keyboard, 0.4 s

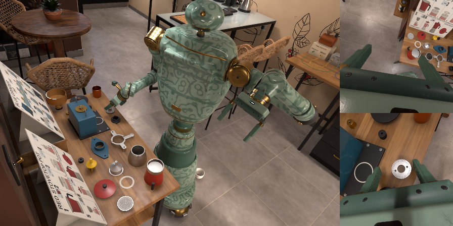R -242 941 1160, -59 77 22, 34 0 94, 74. L 302 541 610, -53 75 -40, -64 -4 77, 110. Base. Camera 1005, 9 63 77, 99 -14 0

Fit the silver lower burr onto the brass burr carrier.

R> d2 f12 w4
